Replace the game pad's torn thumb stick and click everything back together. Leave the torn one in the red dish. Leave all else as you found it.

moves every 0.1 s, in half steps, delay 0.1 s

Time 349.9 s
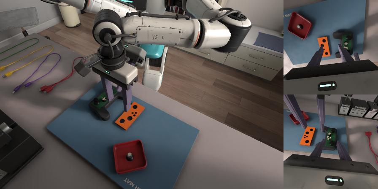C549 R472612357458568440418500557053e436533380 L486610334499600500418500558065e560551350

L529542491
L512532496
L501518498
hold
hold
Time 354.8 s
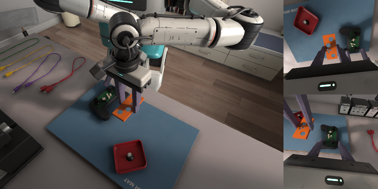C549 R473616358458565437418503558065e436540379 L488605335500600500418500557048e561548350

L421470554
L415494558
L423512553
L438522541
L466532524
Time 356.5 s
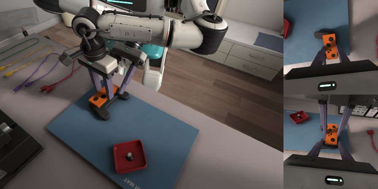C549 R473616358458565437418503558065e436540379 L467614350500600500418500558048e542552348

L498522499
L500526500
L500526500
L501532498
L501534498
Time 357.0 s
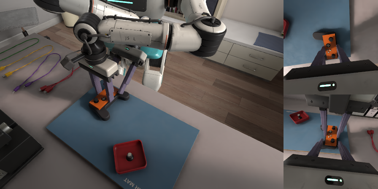C549 R473616358458565437418503557065e436540379 L467617350500600500418500557048e542554348

hold
hold
L500520500
L500512500
L500504500
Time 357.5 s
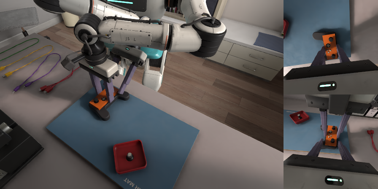C549 R473616358458565437418503558065e436540379 L467617350500600500418500557048e542554348

L501496498
hold
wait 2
L500496500500500500527
L500498500
hold
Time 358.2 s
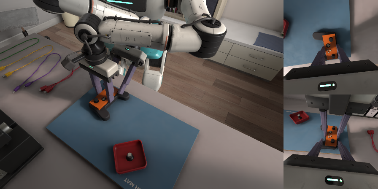C549 R473616358458565437418503557065e436540379 L467617350500600500418500557048e542554348

L501496498
L501494498
R497518503 L501494498
R497508503 L500488500
R497496503 L500474500
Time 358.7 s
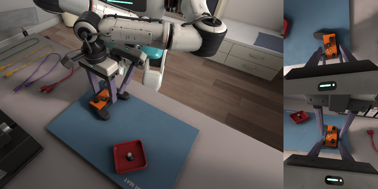C549 R472616358458566437418502557065e436539379 L467615350500600500418500557075e542553348

R497480501 L500456500
R498464499 L503444499
R497456501e495458509 L512434491
R495456502e497444514 L526432482
R485460512e491440518 L537438475
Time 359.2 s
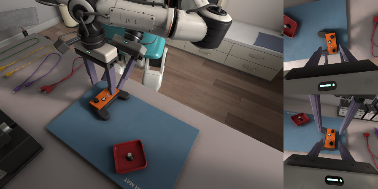C549 R472606358458567439418500557065e434531381 L469599348499600500418500557075e544546349

R474468518e484442520 L540450472e531470503
R472478518e486454516 L532464476e528464506
R480486514e489468513 L525476484501500498500e521466506
R489496507e495484507 L512490491e511480504
L503498497
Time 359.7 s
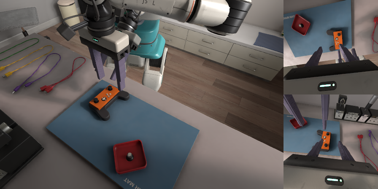C549 R466601362458567439418500557065e431520385 L477590342500600500418500557075e550538350

hold
hold
hold
R500500500
L499500502
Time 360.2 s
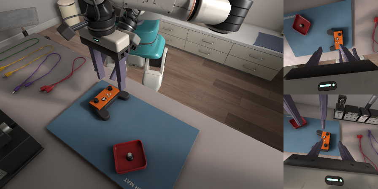C549 R466601362457567439418500557065e431520384 L477590342500600500418500557075e550538350

hold
hold
hold
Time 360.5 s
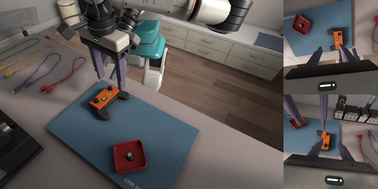C549 R466601362457567439418500557065e431520384 L477590343500600500418500557075e550538350

L500502500
done
